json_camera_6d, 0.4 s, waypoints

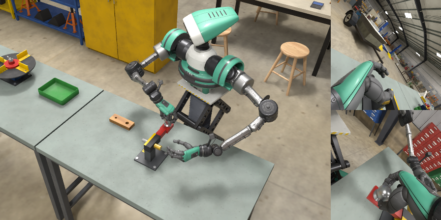R 15 50 1935, -3 74 67, 91 29 -28, 42, tips 15 17 125, 24 73 126, 6 73 125, -10 40 66, -21 39 60. L 35 178 1743, -85 -36 38, 53 -56 64, 45, tips 15 -17 124, 24 -76 125, 6 -77 125, -10 -40 66, -21 -39 60. Base. Camera 1482, 2 -75 -66
{"right": {"position": [0.015, 0.050, 1.935], "rotation": [0.403, -0.603, 0.688, 0.915, 0.289, -0.282], "gripper": 0.042, "thumb": [0.015, 0.017, 0.125], "index": [0.024, 0.073, 0.126], "middle": [0.006, 0.073, 0.125], "ring": [-0.010, 0.040, 0.066], "little": [-0.021, 0.039, 0.060]}, "left": {"position": [0.035, 0.178, 1.743], "rotation": [0.017, -0.747, -0.665, 0.526, -0.559, 0.641], "gripper": 0.045, "thumb": [0.015, -0.017, 0.124], "index": [0.024, -0.076, 0.125], "middle": [0.006, -0.077, 0.125], "ring": [-0.010, -0.040, 0.066], "little": [-0.021, -0.039, 0.060]}, "base": [0.000, 0.000, 0.000]}

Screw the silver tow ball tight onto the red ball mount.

{"right": {"position": [0.015, 0.051, 1.936], "rotation": [0.847, -0.335, 0.413, 0.531, 0.581, -0.617], "gripper": 0.022, "thumb": [0.018, 0.047, 0.116], "index": [0.023, 0.061, 0.122], "middle": [0.005, 0.062, 0.121], "ring": [-0.010, 0.040, 0.063], "little": [-0.020, 0.039, 0.057]}, "left": {"position": [0.035, 0.178, 1.743], "rotation": [0.016, -0.746, -0.665, 0.526, -0.559, 0.641], "gripper": 0.045, "thumb": [0.015, -0.017, 0.124], "index": [0.024, -0.076, 0.125], "middle": [0.007, -0.077, 0.125], "ring": [-0.010, -0.040, 0.066], "little": [-0.021, -0.039, 0.060]}, "base": [0.000, 0.000, 0.000]}
